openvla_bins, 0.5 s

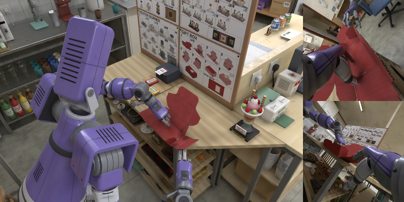R 143 289 1104, 15 -5 99, 3 -100 -6, 91, tips 15 -6 124, 24 99 125, 6 100 126, -10 40 66. L 68 111 1287, 34 55 76, -62 -48 62, 37, tips 13 -11 124, 16 -83 125, 6 -43 74, -10 -40 66. Base. Camera 1800, -6 -75 -66

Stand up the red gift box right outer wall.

129 93 118 82 86 90 195 128 134 128 128 122 128 128 124 128 128 128 128 128 128 128 128 128 128 58 128 129 128 127 127 129 128 128 128 128 128 128 128 128 128
